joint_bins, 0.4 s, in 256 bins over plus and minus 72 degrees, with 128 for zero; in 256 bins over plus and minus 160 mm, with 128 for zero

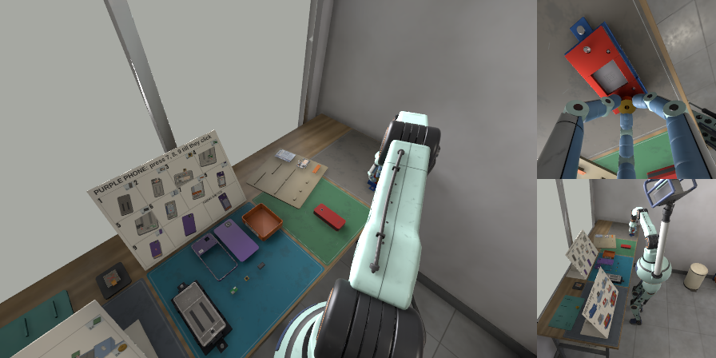R joints 70 72 47 5 60 169, 218 -649 43, 0 0 -100, -46 89 0, 18, tips 0 -17 146, 15 9 146, -14 8 146. Torso joints 315. Base. Camera 27 155 768, 50 -47 -72, -69 -73 0

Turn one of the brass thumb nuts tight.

128 127 129 128 127 128 5 128 122 131 135 132 133 121 132 134 128 128 128 128
